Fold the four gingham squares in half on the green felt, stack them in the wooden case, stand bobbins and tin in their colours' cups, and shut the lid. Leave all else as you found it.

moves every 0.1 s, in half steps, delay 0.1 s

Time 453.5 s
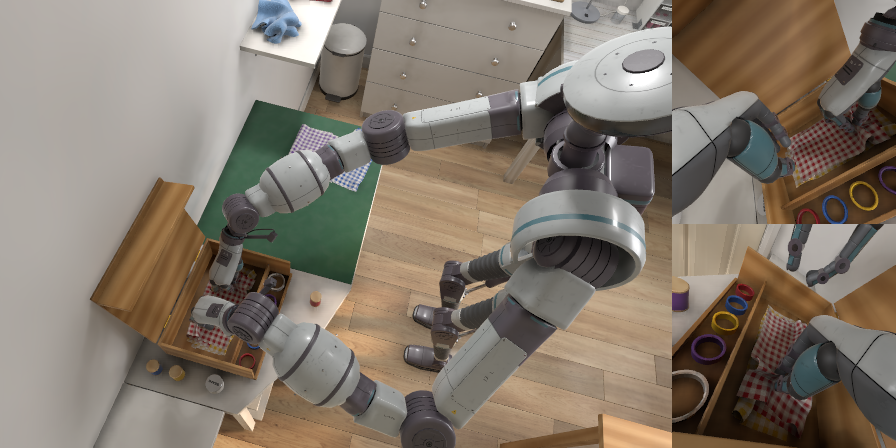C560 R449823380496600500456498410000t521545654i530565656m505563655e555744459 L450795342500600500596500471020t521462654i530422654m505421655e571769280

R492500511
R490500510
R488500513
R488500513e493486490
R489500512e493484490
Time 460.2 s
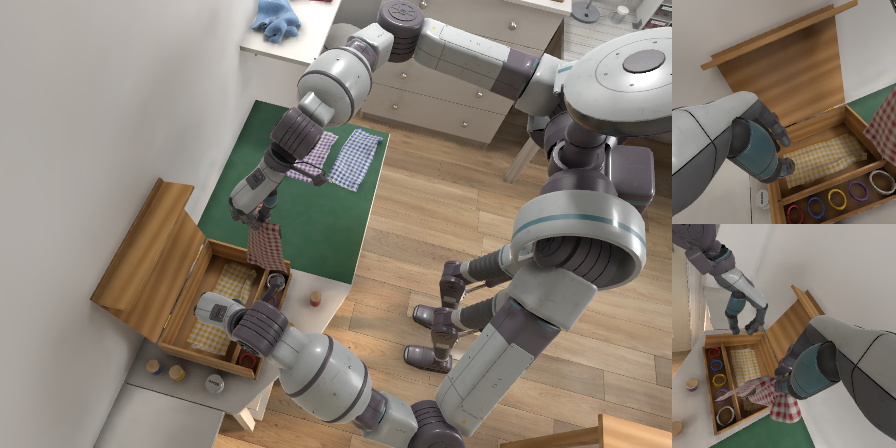C560 R474738389499600500413499451000t521546654i530565656m505563655e556689504 L458769342505597525597502476020t521462654i530422654m505421655e573765274

R518488545501518499500 L516468521518496495500
R517494549501520499500 L517474525520496494500
R517498552499522499500 L518476531521496495500
R518498556499522499500e523490539 L521476539521496495500
R520500558501522499500e526488539 L525480546523496494500
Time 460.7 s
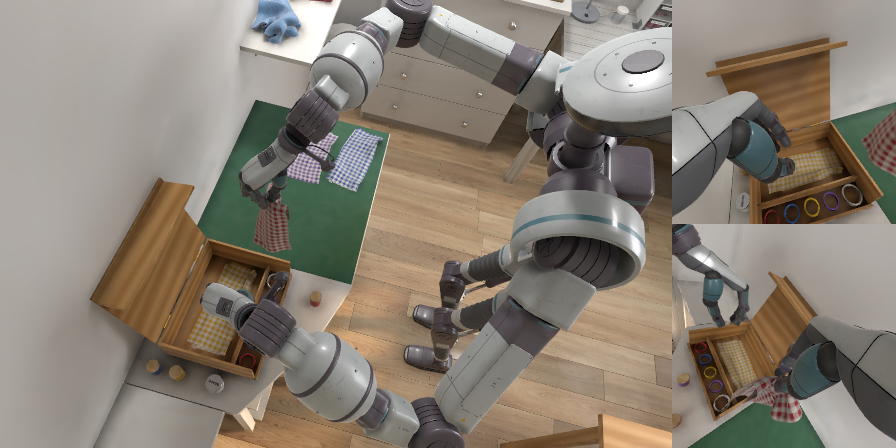C560 R478735402500600499406499467000t521546654i530565656m505563655e562688514 L463761349507591541598502480020t521462654i530422654m505421655e574769277

R520498560501522499500e526488539 L528480552523496494500
R520498563501522499500e529494542 L527480556521496495500
R521502565501520499500e531496543 L528484560521496495500
R521498565500520500500e532494542 L528482563523496494500
R520498566500522500500e533494540 L530486567523498494500
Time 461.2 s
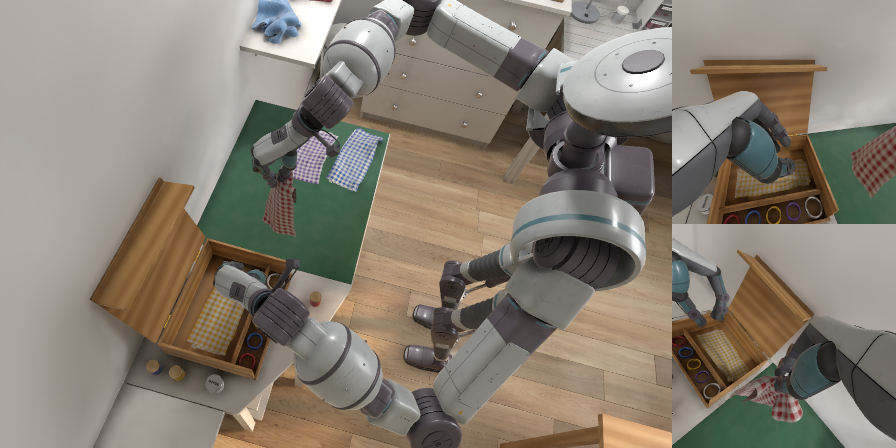C560 R483735418500600500401500485000t521546654i530565656m505563655e569686524 L469755364508581558599502484020t521462654i530422654m505421655e575777284

R521500565501522499500e530496538 L531486569523498494500
R521498562501522499500e530496535 L528486569521496495500
R520502560501522499500e529498533 L528490569521496495500
R518500556500522500500e527496529 L527486567523496497500
R518502553501522499500e525494524 L527488567524496495500
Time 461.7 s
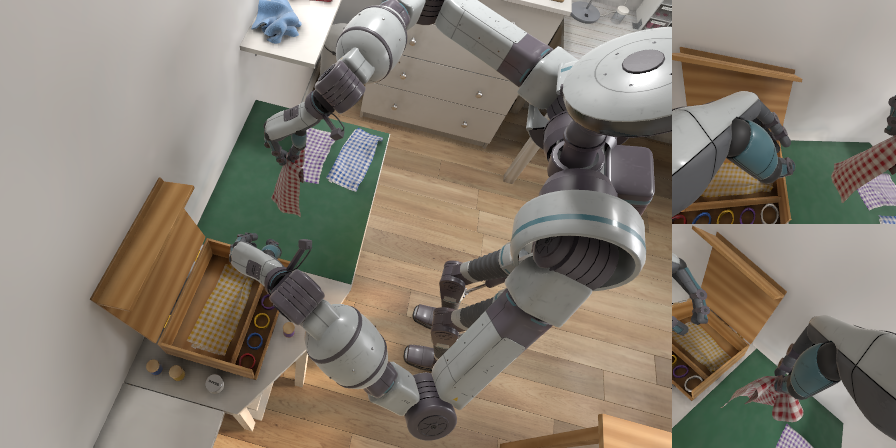C560 R488735434499600499400500505000t521546654i530565656m505563655e577685534 L477751382509568573599500487020t521462654i530422654m505421655e578786295

R517502549501520499500 L525488566521496495500
R515498548503518500500 L524488565518496495500
R514504546501516499500 L527492565517498494500
R514504544500514500500 L525492566518498495500e512534556
R514502544500516500500 L524490567517496497500e514534561
